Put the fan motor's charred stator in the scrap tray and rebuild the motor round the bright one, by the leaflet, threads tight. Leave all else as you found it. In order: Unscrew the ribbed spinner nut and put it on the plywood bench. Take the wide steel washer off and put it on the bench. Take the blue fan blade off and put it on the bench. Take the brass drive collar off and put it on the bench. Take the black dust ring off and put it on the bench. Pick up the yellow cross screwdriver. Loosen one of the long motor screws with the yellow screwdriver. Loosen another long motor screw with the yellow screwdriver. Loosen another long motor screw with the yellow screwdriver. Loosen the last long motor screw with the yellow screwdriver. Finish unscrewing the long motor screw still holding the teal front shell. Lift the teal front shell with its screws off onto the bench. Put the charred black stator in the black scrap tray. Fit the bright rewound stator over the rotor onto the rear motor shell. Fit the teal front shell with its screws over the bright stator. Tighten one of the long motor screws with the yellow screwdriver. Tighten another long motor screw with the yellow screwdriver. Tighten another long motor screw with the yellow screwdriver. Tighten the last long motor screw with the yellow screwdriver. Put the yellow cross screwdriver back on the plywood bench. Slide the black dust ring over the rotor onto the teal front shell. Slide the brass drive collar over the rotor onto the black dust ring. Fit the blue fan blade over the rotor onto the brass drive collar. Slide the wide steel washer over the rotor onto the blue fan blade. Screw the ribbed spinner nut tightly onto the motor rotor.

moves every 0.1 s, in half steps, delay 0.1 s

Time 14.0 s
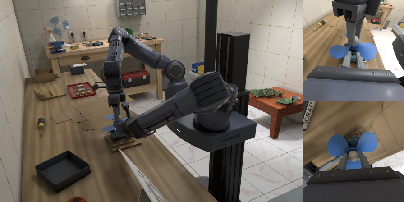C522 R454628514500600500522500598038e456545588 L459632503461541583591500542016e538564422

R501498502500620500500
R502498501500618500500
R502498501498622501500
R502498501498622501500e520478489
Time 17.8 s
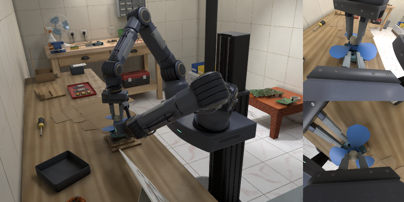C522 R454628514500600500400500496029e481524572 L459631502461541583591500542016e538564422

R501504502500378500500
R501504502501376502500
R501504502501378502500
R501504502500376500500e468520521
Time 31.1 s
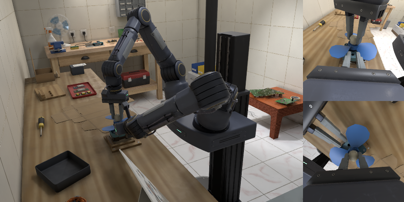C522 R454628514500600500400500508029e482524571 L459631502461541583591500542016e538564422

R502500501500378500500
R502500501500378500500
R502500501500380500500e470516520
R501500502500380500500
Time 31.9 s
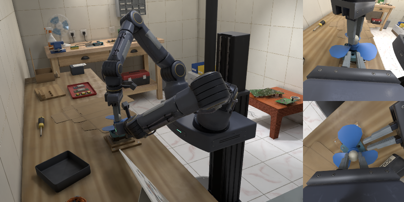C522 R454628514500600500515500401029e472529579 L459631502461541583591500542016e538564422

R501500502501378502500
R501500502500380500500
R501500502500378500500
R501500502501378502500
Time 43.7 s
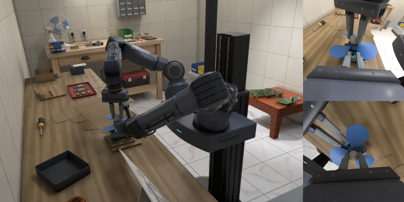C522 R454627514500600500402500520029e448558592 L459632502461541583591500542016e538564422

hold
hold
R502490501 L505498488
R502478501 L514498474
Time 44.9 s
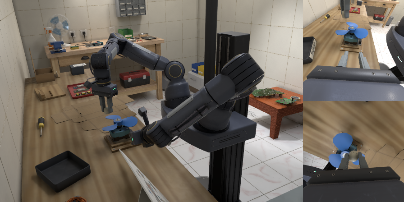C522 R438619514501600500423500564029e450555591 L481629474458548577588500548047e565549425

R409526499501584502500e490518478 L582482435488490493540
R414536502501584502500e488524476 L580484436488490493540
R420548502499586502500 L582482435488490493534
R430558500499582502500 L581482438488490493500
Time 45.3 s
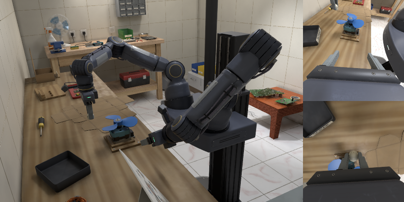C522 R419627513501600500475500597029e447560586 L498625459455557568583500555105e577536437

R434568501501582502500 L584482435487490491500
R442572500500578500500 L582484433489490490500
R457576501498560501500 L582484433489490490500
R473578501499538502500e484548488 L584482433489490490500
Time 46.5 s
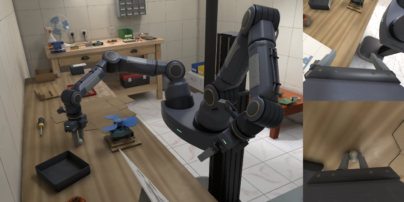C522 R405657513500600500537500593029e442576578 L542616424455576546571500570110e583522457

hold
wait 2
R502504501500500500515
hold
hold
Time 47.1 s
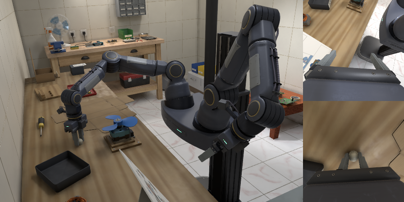C522 R405658513500600501537500593031e442576578 L542616424455576546571500570110e583523457

hold
hold
hold
R501496502
hold
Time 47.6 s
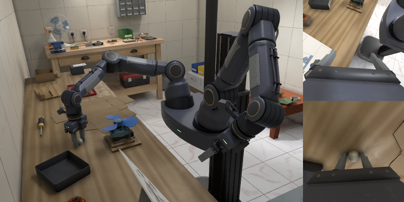C522 R405658513500600501537499593044e442577578 L541616424455576546571500570110e583523457

hold
hold
R501484502
R501464502
R504436501
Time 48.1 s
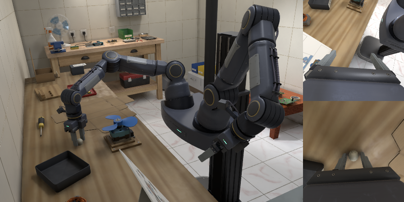C522 R405655513500600501537499593044e442575579 L541616424455576546571500570110e583523457

R511416501498500501489
R525408502e515452517
R542412504e517450518
R555420504e520450520
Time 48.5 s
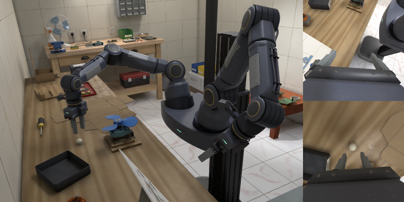C522 R410637513500600500537500593044e445564582 L541616424455576546571500570110e583523457

R567428503e522450521
R577450503
R587470502
R596482504
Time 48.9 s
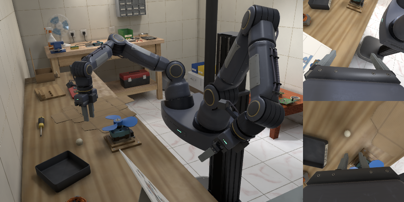C522 R426625513499600500537500593033e451554587 L541616424455576546571500570110e583523457

R602488504
R602492503e517472510
R594494503
R573496504
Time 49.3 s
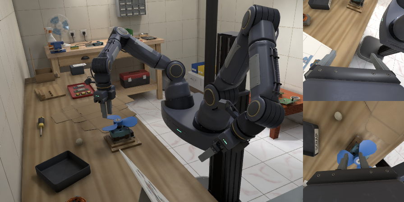C522 R447623514499600500537500593033e455546590 L541616424455576546571500570110e583522457

R550498502
R523498502
R509498502
hold
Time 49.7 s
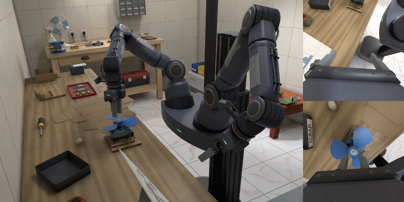C522 R454623514500600500537500593033e457544590 L541616424455576546571500570110e583522457

hold
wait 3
R499518502
R499534502
R499534504
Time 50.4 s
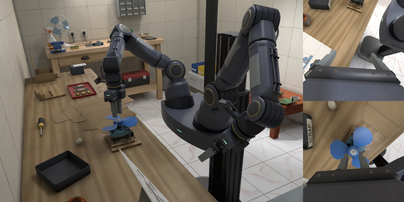C522 R454626514500600500537500593033e455546589 L542616424455576546571500570110e583522457

R501522504
R501512502
hold
R501502502
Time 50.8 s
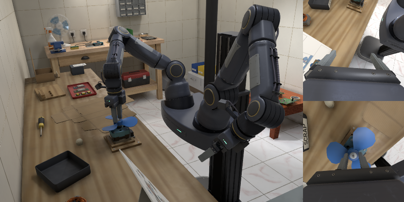C522 R453630514500600500537500593033e455547589 L542616424455576546571500570110e583522457

R501502502500500500495
hold
hold
hold
R501502502500500500495
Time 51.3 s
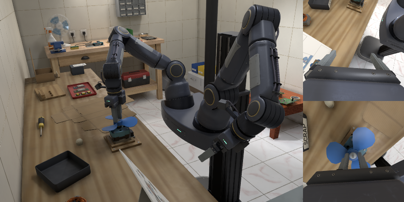C522 R453630514500600500537500593028e455547588 L542616424455576546571500570110e583522457

hold
R501502502500500500495
hold
hold
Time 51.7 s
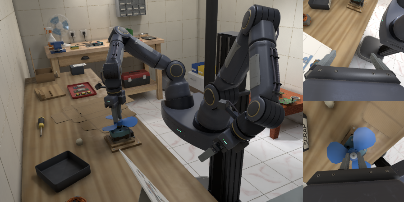C522 R453630514500600500537500593023e454547588 L542616424455576546571500570110e583523457

hold
R501488502
R501474502
R501456502498500501505
R499450504e511486512
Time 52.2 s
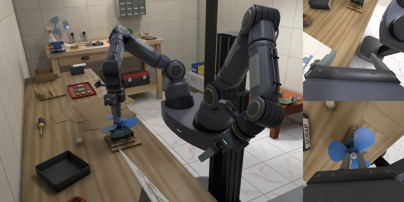C522 R453625514500600500537500593023e456545589 L541616424455576546571500570110e583522457

R488468509e504496509
R471492514e496506509
R442508523e489516515
R418516536e487522522
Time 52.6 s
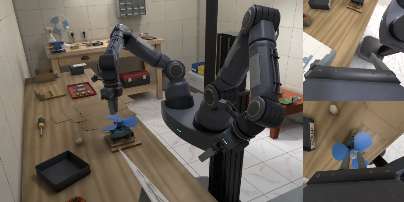C522 R447622516500600500537500593023e456546592 L542616424455576546571500570110e583523457

R405518541e485526522
R399520543501500502500e482530519
R405528541e479534514
R411544540
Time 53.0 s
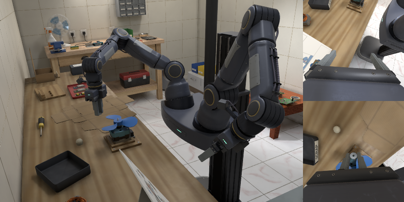C522 R426627525500600500537500593023e452552597 L541616424455576546571500570110e583523457

R420560535
R429572529
R442580523
R459582517
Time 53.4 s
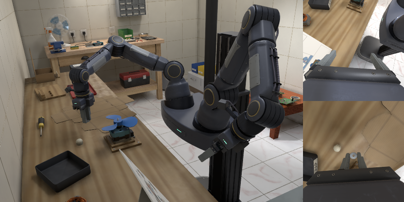C522 R410642531500600500537500593023e447562597 L541616424455576546571500570110e583522457

R480578509e481550497
R495574505
R502550501
R502530501
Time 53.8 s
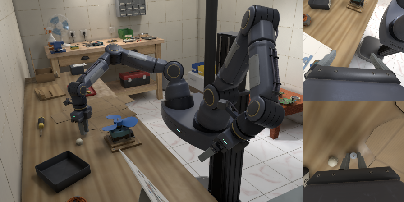C522 R407657532500600500537500593023e443571596 L541616424455576546571500570110e583523457

R502514501
hold
hold
R502502499500500500510
hold
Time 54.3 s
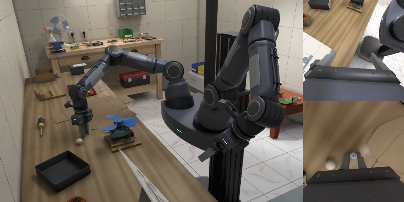C522 R407659532500600500537500593023e443572596 L541616424455576546571500570110e583523457

hold
hold
hold
R503502503
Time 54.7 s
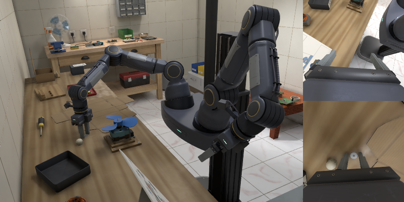C522 R407659532500600500537500593033e443572596 L541616424455576546571500570110e583523457

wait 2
R503488503
R503468503500502500500
R504438499500506500500
R508414498500508500519
R521406493500510500500e520452507
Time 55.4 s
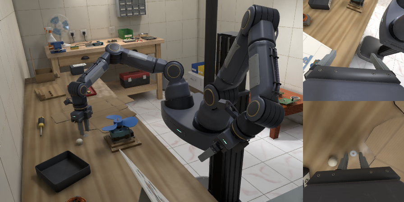C522 R408650532500600500540500592033e446565596 L541616424455576546571500570110e583523457

R538410488500510500500e520454507
R551418483500510500500
R560426478500510500500
R572448473499510498500
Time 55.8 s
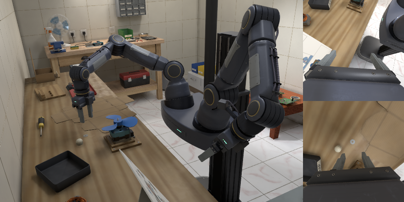C522 R416631529499600500547500588052e451554597 L541616424455576546571500570110e583522457

R583466470499510498500
R592480466500510500500
R596488465500510500500
R596492465499510498500
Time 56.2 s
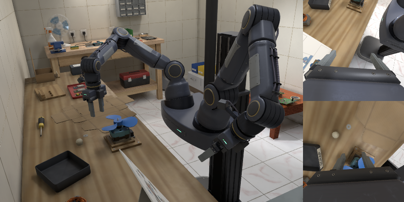C522 R434625522499600500553500585052e455547594 L541616424455576546571500570110e583522457

R589494469499510498500e510484477
R568496476500508500500e505492480
R547496484
R523498494
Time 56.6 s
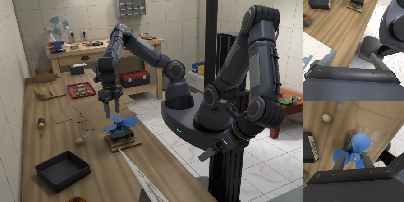C522 R451624515499600501559500581052e457544590 L542616424455576546571500570110e583523457

hold
hold
hold
hold
hold
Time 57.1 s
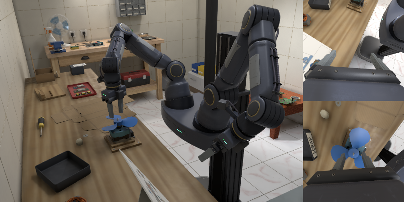C522 R452624515500600500559500581052e457544590 L541616424455576546571500570110e583523457

hold
R502518501500506500500
R502536501500512500500
R502536501
R502524501
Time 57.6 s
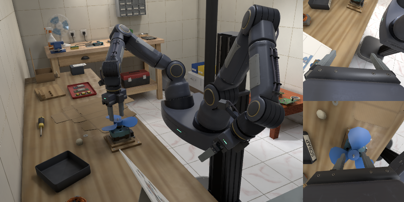C522 R453630514500600501563500578052e456545588 L541616424455576546571500570110e583523457

R501512502
hold
hold
R502498501498502501493
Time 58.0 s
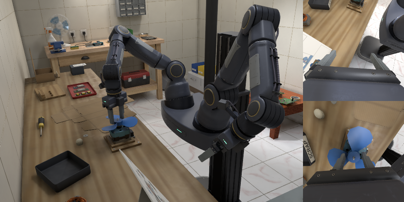C522 R453631514500600501563500578052e455546588 L541616424455576546571500570110e583523457

hold
R501498504500500500500
hold
R501500502500500500493
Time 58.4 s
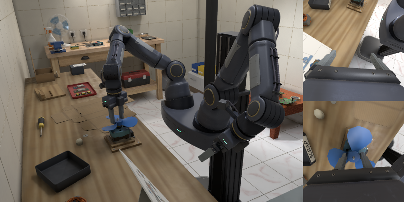C522 R453631515500600500563500578045e456546588 L541616424455576546571500570110e583523457

hold
R501500502500500500493
hold
R501500502500500500493
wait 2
R501488502
R501476502
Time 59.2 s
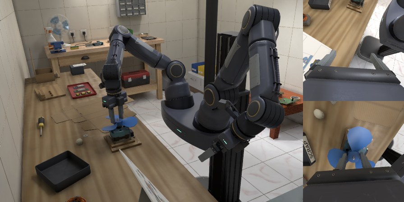C522 R453631514500600500563500577041e455546588 L541616424455576546571500570110e583523457

R502460501
R502448501
R501446502
R502450501
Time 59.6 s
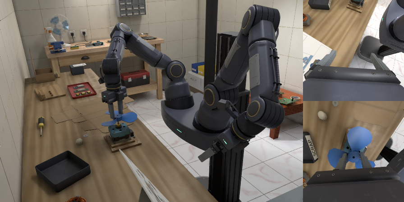C522 R453624514500600500563500577041e458543589 L541616424455576546571500570110e583523457

R506470492
R515490478
R525504452e487516456
R536508431
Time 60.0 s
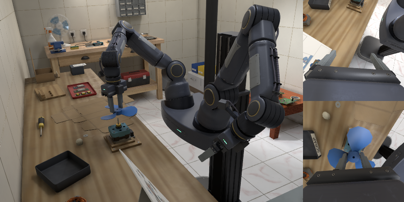C522 R455617511500600500563500577041e459542585 L541616424455576546571500570110e583523457

R543510419
R547510411
R547510411
R549510411
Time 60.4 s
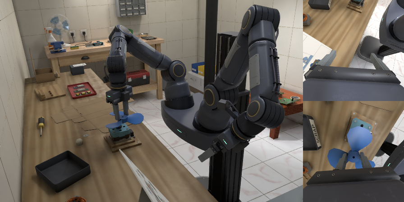C522 R464620493500600501563499577041e459546566 L541616424455576546571500570110e583523457

R548510413e512530412
R544514416
R540530424
R538546430
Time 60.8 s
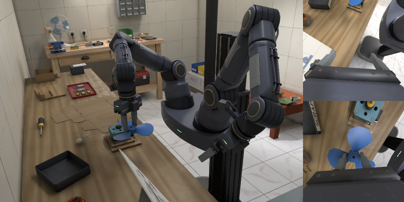C522 R474623473500600501563499577041e463552547 L541616424455576546571500570110e583523457

R532562440
R528576449
R520580464
R513580478e500550467
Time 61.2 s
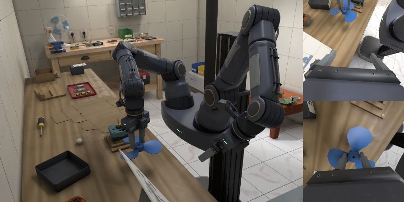C522 R480638461500600501563499578041e467562534 L542616424455576546571500570110e583523457

R506572492
R502564499
R501544502
R501526504
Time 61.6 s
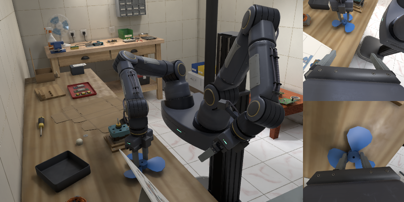C522 R481653459500600501563500578041e466569531 L541616424455576546571500570110e583522457

R501510504
hold
hold
R501502502499500498511
hold
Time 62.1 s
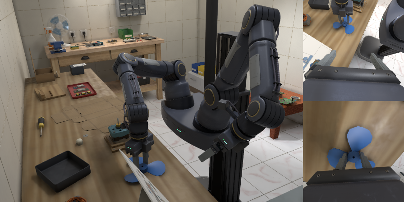C522 R481655459500600500563500577041e466570531 L542616424455576546571500570110e583522457

hold
hold
hold
hold
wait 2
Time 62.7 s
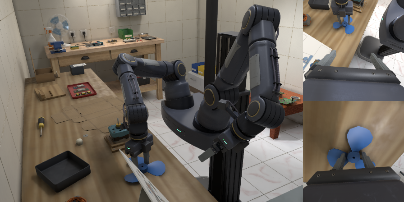C522 R481656459500600500563499577052e465570531 L542616424455576546571500570110e583522457

R501476504
R500454506
R494434516
R486428535500500500483
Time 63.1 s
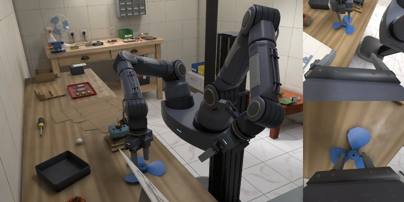C522 R481647460500600500563500577052e465565533 L542616424455576546571500570110e583522457

R472436559e475456562
R463450580e466460577
R457458590e468462585
R457460590e475462587
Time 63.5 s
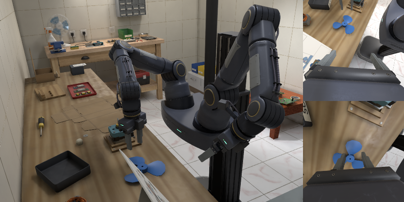C522 R473636475500600500563500577036e459556549 L541616424455576546571500570110e583522457

R455460590e482464589
R457458590e488466590
R459462589e494468588
R456464592e499470591
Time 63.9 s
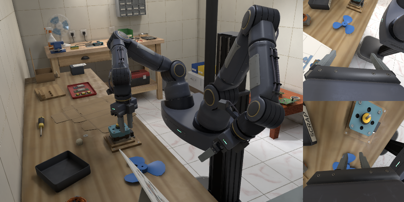C522 R464627494500600500563500577035e456548569 L541616424455576546571500570110e583523457

R457476590e502476588
R457486590501500502500e505482583
R468494568
R479496547
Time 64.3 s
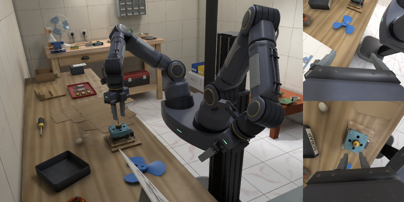C522 R455624511500600500563501577035e457543587 L541616424455576546571500570110e583523457

R490498523
hold
hold
hold
hold
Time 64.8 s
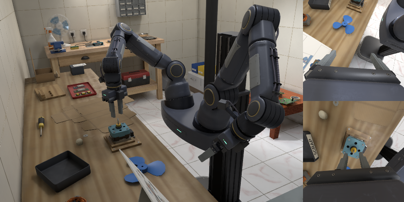C522 R453624514500600500563500577035e458543589 L541616424455576546571500570110e583523457

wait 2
R502512501
R502526501
R502544501
R502554501
